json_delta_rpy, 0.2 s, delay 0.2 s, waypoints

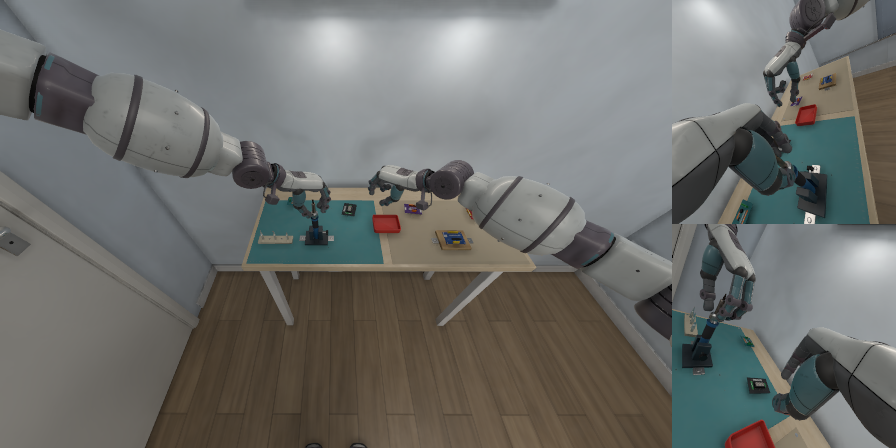R 774 -146 928, 27 27 -93, 65 66 38, 16, tips 21 32 153, 23 83 154, 9 54 93. L 698 67 938, 6 -12 -99, -55 82 -13, 27, tips 21 -34 153, 34 -82 155, 9 -82 154. Base. Head 0 49. Camera 191 0 1445, 66 0 -75, 0 -100 0

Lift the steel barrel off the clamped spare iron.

{"right": {"position": {"x": 0.4, "y": 0.1, "z": 0.4}, "grip": 0.14, "thumb": {"thumb_x": -0.3, "thumb_y": -0.4, "thumb_z": -0.9}, "index": {"index_x": -0.5, "index_y": 0.3, "index_z": 0.0}, "middle": {"middle_x": 0.0, "middle_y": -0.1, "middle_z": 0.3}}, "left": {"position": {"x": 1.0, "y": 2.8, "z": 2.4}, "rotation": {"roll": 0.1, "pitch": -0.2, "yaw": -3.7}, "grip": 0.22, "thumb": {"thumb_x": -0.2, "thumb_y": 0.2, "thumb_z": 0.0}, "middle": {"middle_x": 0.0, "middle_y": -0.1, "middle_z": 0.0}}, "base": {"forward": -0.1, "left": 0.0, "turn_left": 0.0}}
